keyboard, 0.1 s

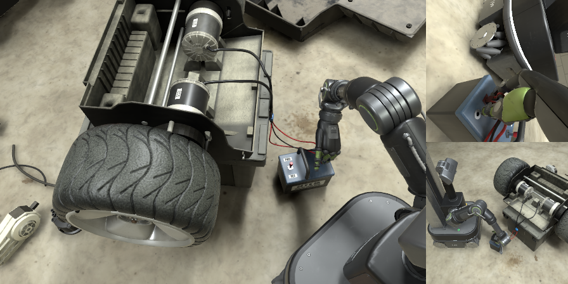R 241 983 461, -37 93 -8, 19 -1 -98, 7, tips 26 38 115, 26 71 114, 6 50 63, -12 48 56, -38 111 80. Camera 1119, -9 88 47, 99 10 0

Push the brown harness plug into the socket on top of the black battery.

> x7 thumb 0 4 -1
